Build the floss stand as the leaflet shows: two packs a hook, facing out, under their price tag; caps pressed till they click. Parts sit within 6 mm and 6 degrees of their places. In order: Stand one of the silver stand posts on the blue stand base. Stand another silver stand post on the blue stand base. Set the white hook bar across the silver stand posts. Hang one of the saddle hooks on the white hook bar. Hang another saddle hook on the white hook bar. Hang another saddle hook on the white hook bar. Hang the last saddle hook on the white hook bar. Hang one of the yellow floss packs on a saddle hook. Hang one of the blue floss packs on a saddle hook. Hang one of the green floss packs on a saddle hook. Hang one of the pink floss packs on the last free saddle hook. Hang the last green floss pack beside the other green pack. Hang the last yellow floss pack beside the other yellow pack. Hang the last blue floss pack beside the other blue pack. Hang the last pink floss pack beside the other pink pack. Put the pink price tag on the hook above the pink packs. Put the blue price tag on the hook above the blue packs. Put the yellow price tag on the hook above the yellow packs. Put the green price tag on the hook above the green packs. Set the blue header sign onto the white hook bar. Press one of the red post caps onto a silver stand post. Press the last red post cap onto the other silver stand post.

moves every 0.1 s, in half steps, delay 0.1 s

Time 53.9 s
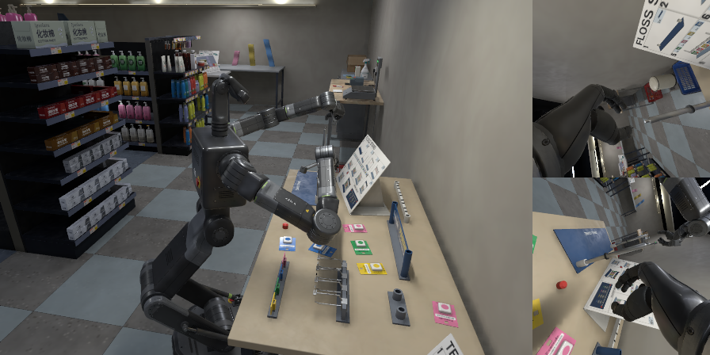C524 R575655598546586521491481598027t515526624i524568625m506568625r490540566l479539559e547655499 L587619716476560577405503468034t515478624i524429625m507429626r490460566l478461559e503613687

R583496392502556533500
R583496389502556533500
R583496389503554531500
R584494391506554528500
R583496392507556526500
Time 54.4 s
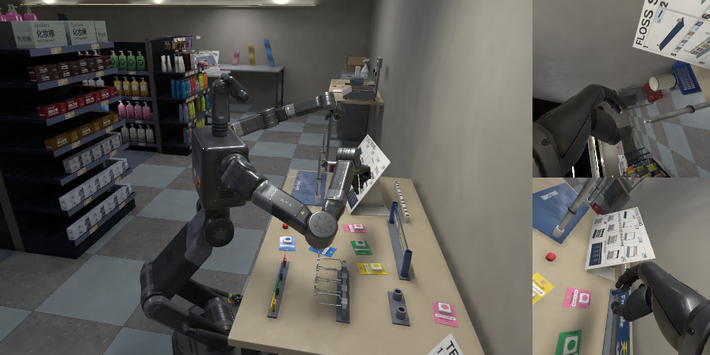C524 R596655570525597504543485589027t515526624i524568625m506568625r490540566l479539559e543650487 L587619716476560577405503468034t515478624i524429625m507429626r490460566l478461559e503613687

R581498391508558525500
R581498388509560523500
R581496388512562523500
R581496388514562521500
R581496388512562523500
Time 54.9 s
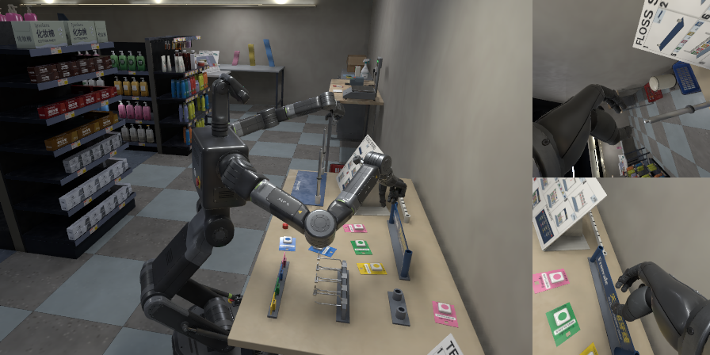C524 R617655542504600506584493554027t515526624i524568625m506568625r490540566l479539559e542646482 L587619716476560577405503468034t515478624i524429625m507429626r490460566l478461559e503613687

R581498388511562522500
R579498394511558522500
R574498400510554519500
R557496420506544515500
R540496445502530510500
